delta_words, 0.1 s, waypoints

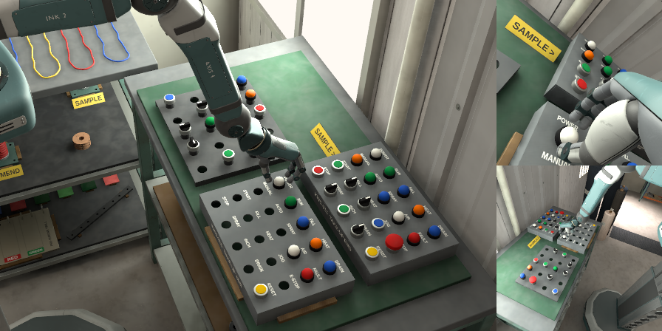R 98 1189 1107, 0 100 0, 98 0 20, 31, tips 15 23 125, 21 68 125, 4 69 126. Camera 1276, 2 72 69, 100 -2 0

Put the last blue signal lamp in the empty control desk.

R up 40 away 10 ccw 1 open 11t500496500i500506500m500506500
